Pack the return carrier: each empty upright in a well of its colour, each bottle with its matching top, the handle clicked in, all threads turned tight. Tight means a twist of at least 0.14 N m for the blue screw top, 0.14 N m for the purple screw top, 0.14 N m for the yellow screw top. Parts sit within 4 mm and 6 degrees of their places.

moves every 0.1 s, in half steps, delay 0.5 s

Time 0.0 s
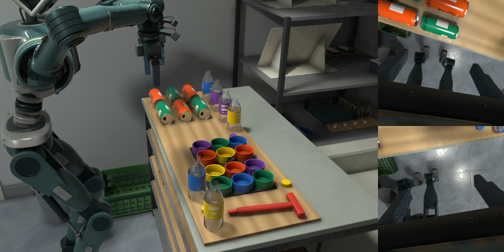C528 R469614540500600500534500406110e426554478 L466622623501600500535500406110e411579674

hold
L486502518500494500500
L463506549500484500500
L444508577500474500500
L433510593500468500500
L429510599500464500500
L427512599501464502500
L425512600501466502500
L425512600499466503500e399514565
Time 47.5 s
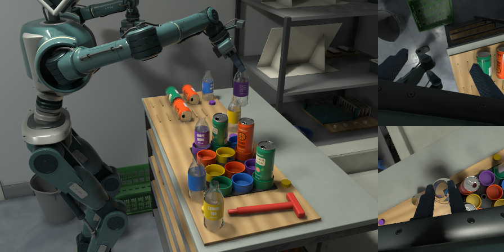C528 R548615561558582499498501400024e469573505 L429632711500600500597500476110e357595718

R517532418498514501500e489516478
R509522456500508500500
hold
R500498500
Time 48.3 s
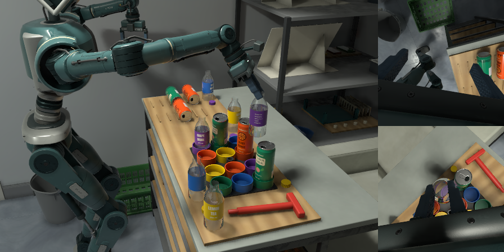C528 R556621517555582484472500404024e461578487 L429632711500600500597500476110e357595718

R501576502
R502600499500500500497
R500600500
R499592498
R500580500
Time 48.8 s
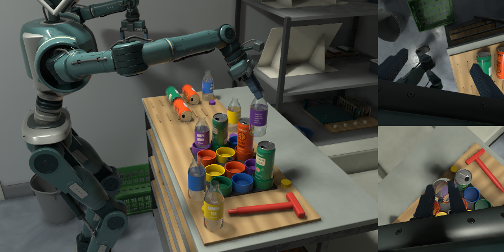C528 R556621517555582484472500404024e461578487 L429632711500600500597500476110e357595718

R501568502
R500558500
R500544500
R500532500
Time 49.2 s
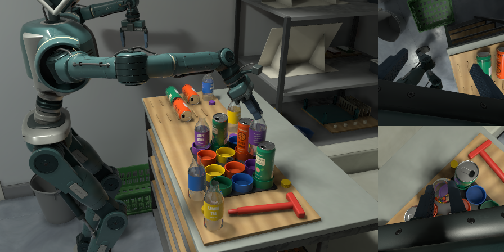C528 R556641517555582484472500404024e462584487 L429632711500600500597500476110e357595718

R500518500
hold
hold
R500502500500500500512
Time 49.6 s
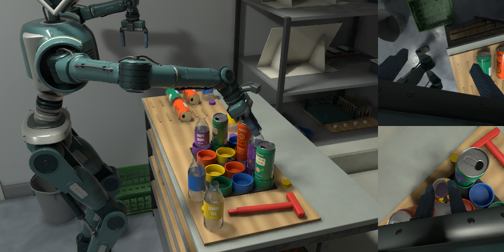C528 R556655517555582484472500404024e464590487 L429632711500600500597500476110e357595718

hold
R500502500
hold
R495480508501504504500
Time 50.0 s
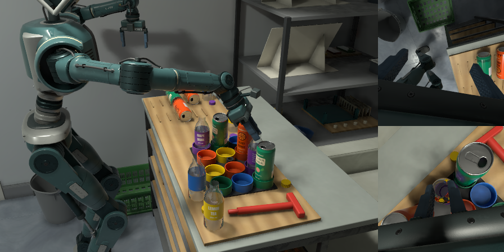C528 R556657517556581484473500404024e464591488 L429632711500600500597500476110e357595718

R483444524504508509500e501466508
R466428552508514520534
R443442580511522534500
R429470605517528543500
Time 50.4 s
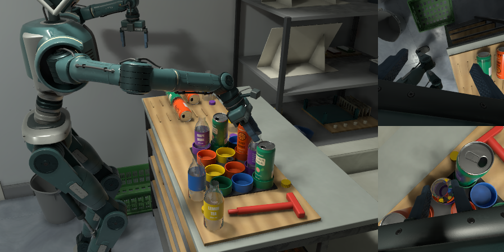C528 R556658517556581484473500404036e464592488 L429632711500600500597500476110e357595718

R423490616522532545500
R419502622526534546500
R419504624528534545500
R421510623529534542500
